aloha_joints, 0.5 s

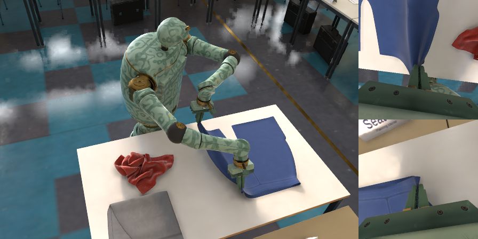R joints 97 34 -102 62 -130 85 -125, 668 -335 880, 24 -23 -94, -72 -70 -1, 5. L joints 104 -2 -92 100 128 -100 86, 345 -98 958, -7 -5 -100, -72 -69 9, 3. Torso joints 282. Base. Camera 736 -1260 2150, -28 66 -70, 90 43 4
[1.807, -0.038, -1.614, 1.743, 2.229, -1.747, 1.510, 0.03, 1.692, 0.587, -1.788, 1.075, -2.261, 1.476, -2.189, 0.04, 0.282, 0.000, 0.000, 0.000]

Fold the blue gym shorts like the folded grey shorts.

[1.806, -0.038, -1.613, 1.741, 2.231, -1.748, 1.508, 0.00, 1.701, 0.645, -1.796, 1.150, -2.272, 1.476, -2.172, 0.00, 0.282, 0.011, 0.010, 0.000]
